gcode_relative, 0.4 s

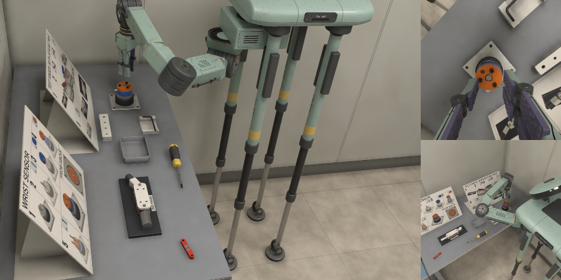R 564 -77 162, 0 0 -100, 67 74 0, 36. Base. Camera 815 1570 1075, -28 -76 -59, -96 27 11

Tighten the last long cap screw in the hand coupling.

G91 G1 X-0.6 Y-0.5 Z40.5 A-0.1 B-0.1 C0.1 S69.9
